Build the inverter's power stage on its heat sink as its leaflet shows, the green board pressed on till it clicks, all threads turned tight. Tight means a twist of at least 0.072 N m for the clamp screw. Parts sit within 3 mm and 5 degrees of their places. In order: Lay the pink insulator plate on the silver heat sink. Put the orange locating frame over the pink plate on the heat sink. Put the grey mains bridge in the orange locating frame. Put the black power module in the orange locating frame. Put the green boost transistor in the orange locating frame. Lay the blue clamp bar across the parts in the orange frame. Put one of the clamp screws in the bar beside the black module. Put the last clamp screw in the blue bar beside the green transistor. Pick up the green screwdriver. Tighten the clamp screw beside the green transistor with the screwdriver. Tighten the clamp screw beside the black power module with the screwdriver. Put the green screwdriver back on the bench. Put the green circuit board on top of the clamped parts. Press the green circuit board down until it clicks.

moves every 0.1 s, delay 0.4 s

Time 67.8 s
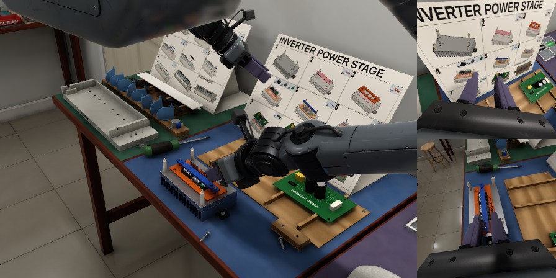C530 R500624427454564561580500560021e581547333 L536598500575566501503498400034e425505507

R557484502 L479516446491488514500
R557484502 L479516446492488514500
R557483503 L479516446493487514500
R557483503 L479516446494487514500
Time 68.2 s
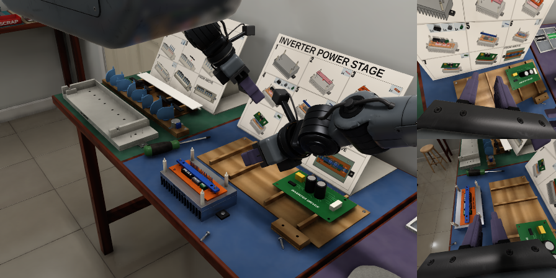C530 R523613428454564562580500560021e591535327 L528605477561580501519486403031e429507507

R557484503 L479516446494487514500e547525481
R554485502 L479516446495486514500e550527476
R549485502 L479515446496485515500
R537489501 L478515446497485515500
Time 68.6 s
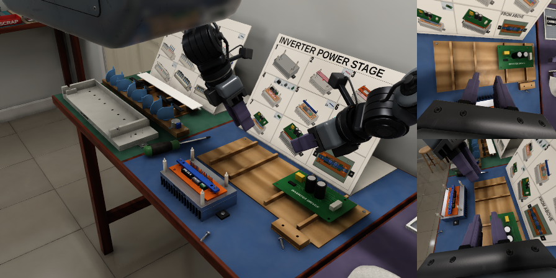C530 R548606429454564562580500560021e596523322 L518612454543590501541481411031e441514505

R524493501 L478516447497486514500e543529458
R511497501 L480517452498488513500e542518460
L484519462499489511500e528519464
L490522476500493507500e508521474
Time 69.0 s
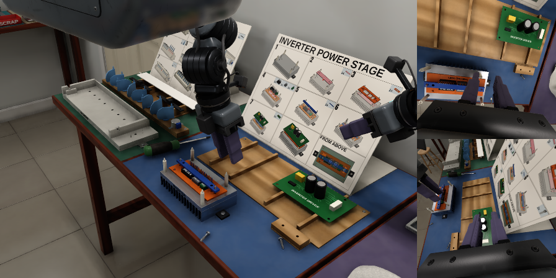C530 R572599429454564561580500560021e599516321 L508619430523597500562486422031e461527494

L493525487500496504500e498517485
L497525496
L500524500
L500518500
